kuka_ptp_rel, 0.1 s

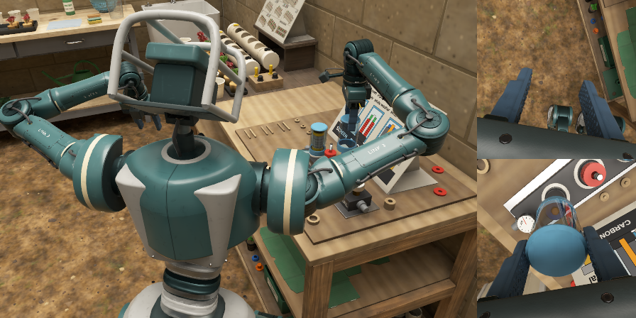R joints 118 59 -97 92 -75 106 -64, 455 -344 268, 0 0 -100, 99 14 0, 56. L joints 118 69 -95 126 -86 90 57, 406 271 235, 34 0 -94, 0 -100 0, 51. Torso joints 333. Base. Camera -613 -270 834, 81 20 -55, 22 -98 -4

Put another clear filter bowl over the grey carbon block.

R: PTP_REL {A1 -0.22, A2 0.34, A3 -0.10, A4 0.71, A5 -0.31, A6 -0.43, A7 0.22}
R: GRIP(48.6)
